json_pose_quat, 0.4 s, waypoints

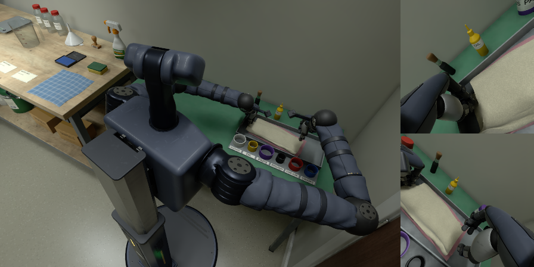R 547 -289 123, 0 0 -100, 95 31 0, 26, tips 15 26 124, 23 67 125, 6 67 125, -10 40 66, -21 39 60. L 579 -43 15, 0 0 -100, -100 -9 0, 0, tips 15 -42 124, 23 -48 125, 7 -49 125, -10 -41 57, -22 -41 52. Base. Camera -247 -343 867, 53 39 -75, 62 -78 3
{"right": {"position": [0.547, -0.289, 0.123], "rotation": [0.001, 0.586, 0.810, 0.002], "gripper": 0.026, "thumb": [0.015, 0.026, 0.124], "index": [0.023, 0.067, 0.125], "middle": [0.006, 0.067, 0.125], "ring": [-0.010, 0.040, 0.066], "little": [-0.021, 0.039, 0.060]}, "left": {"position": [0.579, -0.043, 0.015], "rotation": [0.001, -0.737, 0.676, 0.002], "gripper": 0.000, "thumb": [0.015, -0.042, 0.124], "index": [0.023, -0.048, 0.125], "middle": [0.007, -0.049, 0.125], "ring": [-0.010, -0.041, 0.057], "little": [-0.022, -0.041, 0.052]}, "base": [0.000, 0.000, 0.000]}

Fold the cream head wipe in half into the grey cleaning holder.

{"right": {"position": [0.548, -0.289, 0.123], "thumb": [0.015, 0.026, 0.125]}, "left": {"position": [0.596, -0.042, 0.014], "rotation": [0.001, -0.737, 0.676, 0.003], "thumb": [0.016, -0.052, 0.121], "index": [0.022, -0.042, 0.123], "middle": [0.006, -0.044, 0.122], "ring": [-0.011, -0.043, 0.056], "little": [-0.021, -0.041, 0.051]}}
